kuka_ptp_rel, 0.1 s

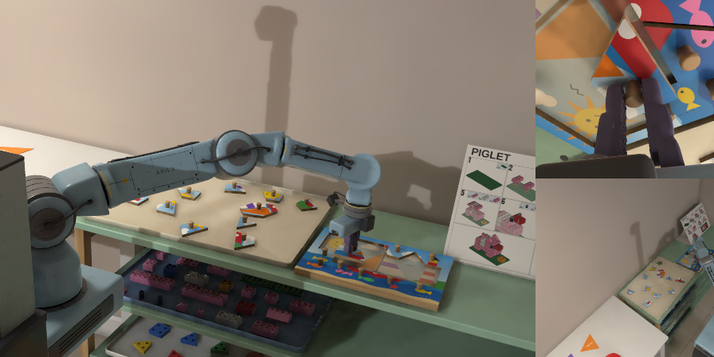R joints 37 76 -29 35 5 87 33, 576 -501 58, 0 1 -100, -93 38 0, 13. Torso joints 498. Base. Camera -910 -811 859, 86 31 -39, 37 -93 7

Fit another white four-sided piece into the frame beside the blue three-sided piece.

PTP_REL {A1 0.01, A2 0.20, A3 0.13, A4 0.34, A5 0.25, A6 -0.66, A7 0.11}
GRIP(9.4)
